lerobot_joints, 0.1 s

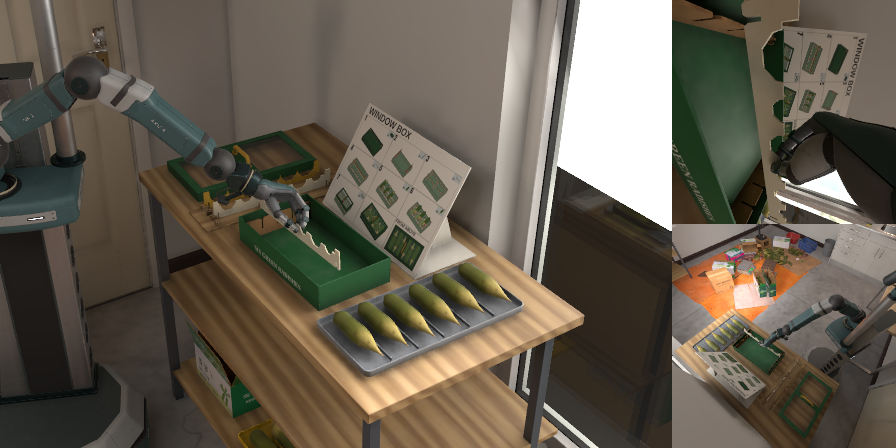R joints -75 49 83 -10 -62, 272 721 976, 65 38 -66, -50 87 1, 0, tips 15 41 124, 20 54 124, 3 53 125. Torso joints 655. Base. Camera 2177 495 2199, -83 14 -54, 17 99 0
{"j1.pos": -75.3, "j2.pos": 48.7, "j3.pos": 83.3, "j4.pos": -10.3, "j5.pos": -61.6, "grip.pos": 0, "thumb_x.pos": 15.3, "thumb_y.pos": 40.7, "thumb_z.pos": 123.6, "index_x.pos": 20.4, "index_y.pos": 53.9, "index_z.pos": 124.1, "middle_x.pos": 3.1, "middle_y.pos": 53.2, "middle_z.pos": 124.5, "t1.pos": 655.1, "forward.pos": 0.0, "left.pos": 0.0, "turn_left.pos": 0.0}

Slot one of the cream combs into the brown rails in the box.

{"j1.pos": -75.3, "j2.pos": 49.8, "j3.pos": 83.5, "j4.pos": -11.6, "j5.pos": -61.6, "grip.pos": 0, "thumb_x.pos": 16.0, "thumb_y.pos": 53.7, "thumb_z.pos": 118.7, "index_x.pos": 20.1, "index_y.pos": 46.6, "index_z.pos": 121.1, "middle_x.pos": 4.2, "middle_y.pos": 48.7, "middle_z.pos": 122.8, "t1.pos": 655.1, "forward.pos": 0.0, "left.pos": 0.0, "turn_left.pos": 0.0}
